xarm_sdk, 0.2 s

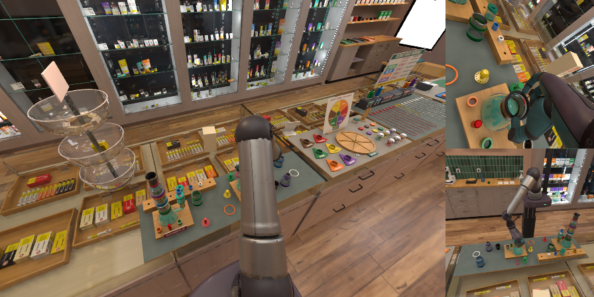R 535 -253 119, 1 -5 -100, 79 61 -2, 33, tips 16 15 108, 16 80 109, 6 45 63, -10 43 56, -22 42 51. Base. Camera 19 118 866, 68 -31 -66, -41 -91 0
arm.set_servo_cartesian([535.0, -252.7, 118.5, -178.6, 2.5, 127.4])
arm.set_gripper_position(291)
arm.move_thumb(15.8, 14.7, 108.2)
arm.move_index(16.0, 79.6, 108.8)
arm.move_middle(6.2, 45.4, 62.9)
arm.move_ring(-10.0, 43.2, 56.0)
arm.move_little(-22.0, 42.0, 51.1)
base.move(0.0, 0.0, 0.0)

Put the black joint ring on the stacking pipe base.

arm.set_servo_cartesian([535.2, -252.8, 111.8, -178.2, 2.7, 127.5])
arm.set_gripper_position(154)
arm.move_thumb(15.8, 19.7, 107.2)
arm.move_index(16.9, 73.7, 107.1)
arm.move_middle(6.2, 45.4, 62.8)
arm.move_ring(-10.0, 43.4, 55.7)
arm.move_little(-21.7, 42.0, 51.1)
base.move(-0.1, 0.1, 0.0)
